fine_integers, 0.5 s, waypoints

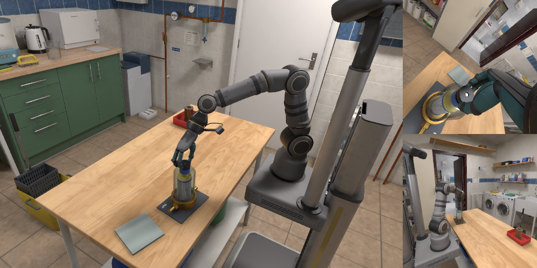R 356 357 1011, 0 -1 -100, 25 97 -1, 31, tips 11 18 104, 18 62 105, 3 61 105. Base. Camera -34 975 1558, 41 -76 -50, -86 -50 6
35576,35699,101072,-3880,-31166,165,3100,1117,1763,10402,1849,6158,10487,315,6089,10463,0,0,0

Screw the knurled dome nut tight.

35402,35782,101102,-16930,-26386,91,1616,1430,3074,10119,1782,5249,10300,336,5728,10370,4,-8,0
